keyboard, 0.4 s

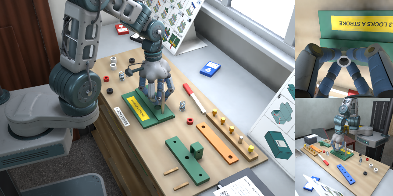R 25 753 863, 8 98 -18, 31 14 94, 22, tips 0 -20 157, 20 0 157, 0 21 157, -21 0 157. Base. Camera 826, -1 66 75, 100 2 0

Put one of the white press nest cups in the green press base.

> f7 x15
